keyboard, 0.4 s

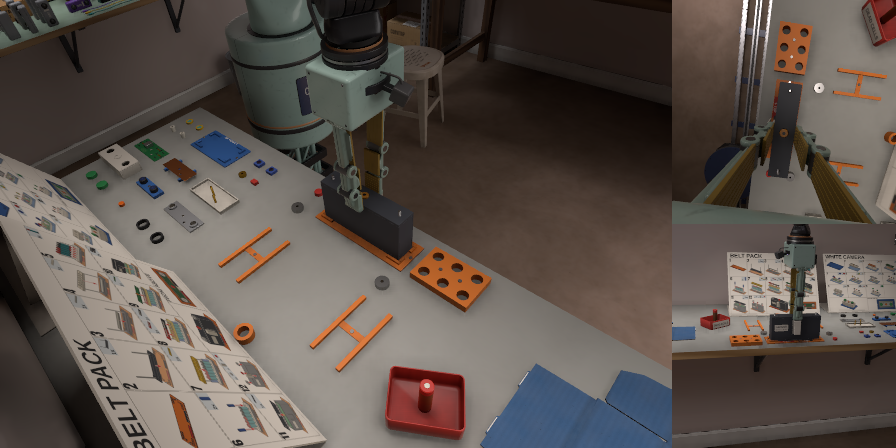R 1 496 575, 0 100 0, -69 0 -72, 39. Base. Camera 606, -7 71 70, 100 9 0

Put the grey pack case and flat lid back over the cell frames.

> f1 z15
